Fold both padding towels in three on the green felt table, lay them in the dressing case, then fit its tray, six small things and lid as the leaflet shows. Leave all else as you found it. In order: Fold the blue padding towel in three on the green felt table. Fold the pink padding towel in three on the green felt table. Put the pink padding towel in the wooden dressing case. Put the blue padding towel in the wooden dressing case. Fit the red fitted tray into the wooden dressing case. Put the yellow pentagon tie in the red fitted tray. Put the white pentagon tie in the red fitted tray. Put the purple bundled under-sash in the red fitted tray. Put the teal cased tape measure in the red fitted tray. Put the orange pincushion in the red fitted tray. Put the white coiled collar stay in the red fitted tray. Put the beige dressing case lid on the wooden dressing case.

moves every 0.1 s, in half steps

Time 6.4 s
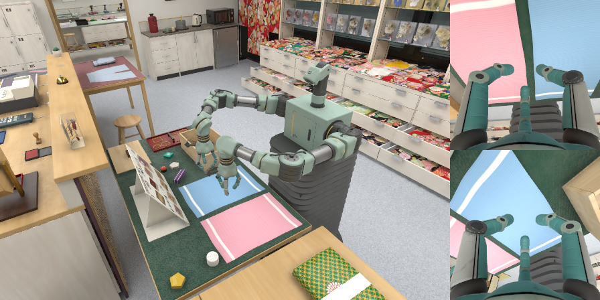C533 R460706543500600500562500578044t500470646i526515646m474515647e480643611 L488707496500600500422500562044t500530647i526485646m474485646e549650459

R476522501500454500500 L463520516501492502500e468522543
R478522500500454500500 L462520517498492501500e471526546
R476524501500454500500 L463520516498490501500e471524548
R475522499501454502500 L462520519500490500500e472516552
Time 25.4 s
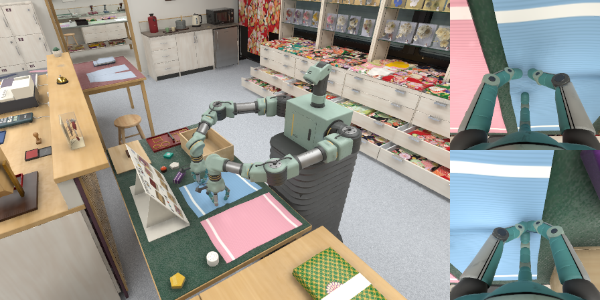C533 R450735543500600500501500600002t500498647i506507646m486508647e479658605 L474735504499600500414499551035t500514646i512493646m458476646e540670478

hold
Lt500496500i497502500m504502500
Li496502500
Lt500495500
Lt500495500i495502500m504502500
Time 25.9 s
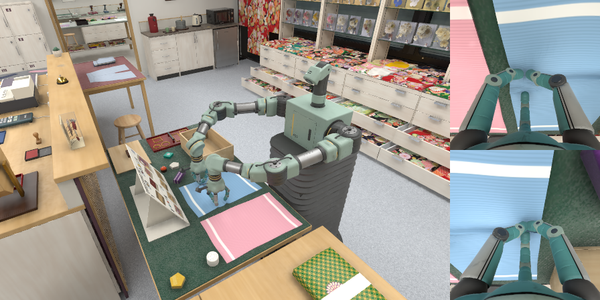C533 R450735543500600500501500600002t500498647i506507646m486508647e479658605 L474735504499600500414499551029t500510647i510495647m460477647e540670478

Lt500495500i495503500m504502500
Lt500495500i495503500m504502500
L503502501t500495500i495503499m504503500
Lt500495500i499501499m504503500
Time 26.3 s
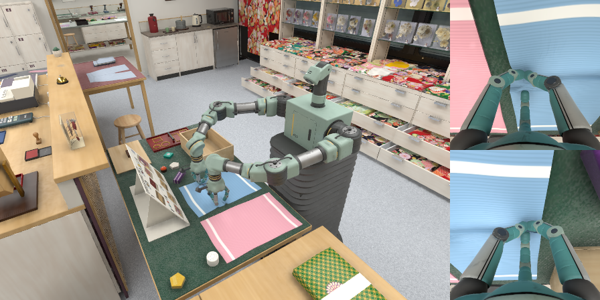C533 R450735543500600500501499600002t500498647i506507646m486508647e479658605 L474735504499600499414499551022t500506647i507495648m463479647e540670478

Lt500494499m504502500
Lm505502500
Lm505502500
Lm505503500
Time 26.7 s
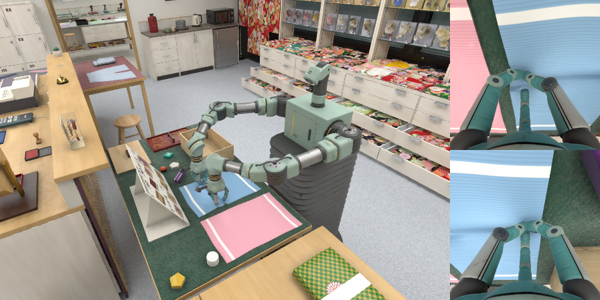C533 R450735543500600500501500600002t500498647i506507646m486508647e479658605 L473735504499600499414499551018t500503648i509494648m467481647e539670478

Lm504503500
Lm504503500
Lm505503500
hold
